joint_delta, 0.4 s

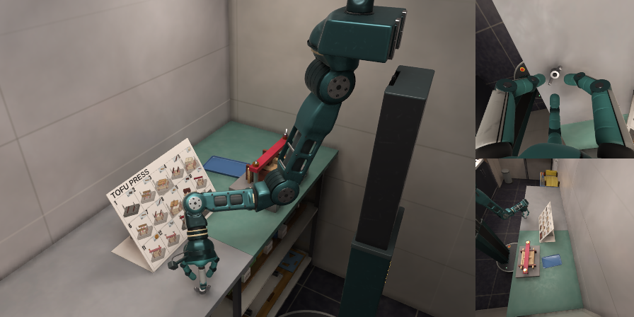R joints -41 14 81 40 -92 95, 320 304 61, 0 -1 -100, 63 -78 1, 37, tips 0 -27 152, 23 13 152, -23 13 152. Torso joints 835. Base. Camera -171 987 1001, 40 -75 -53, -89 -47 -1

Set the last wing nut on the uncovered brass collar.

R502500491503507492501t500500500i500500500m500501500
